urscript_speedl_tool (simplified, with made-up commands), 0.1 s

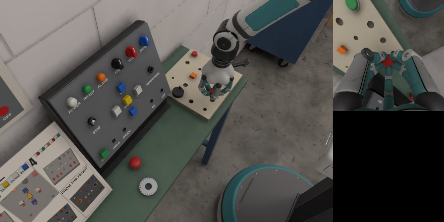R 189 747 593, 0 100 0, -59 0 -81, 19, tips 0 -18 146, 16 -5 145, 9 14 146, -9 14 146, -17 -5 146. Base. Camera 831, 3 83 56, 100 -4 0

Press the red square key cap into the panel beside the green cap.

speedl(in_tool([-0.007, 0.180, -0.136, 0.01, -0.15, 0.00]), a=5)
rq_move(249)
set_thumb([0.000, 0.000, 0.000])
set_index([0.000, 0.000, 0.000])
set_middle([0.000, 0.000, 0.000])
set_ring([0.000, 0.000, 0.000])
set_little([0.000, 0.000, 0.000])
set_base([0.000, 0.000, 0.00])
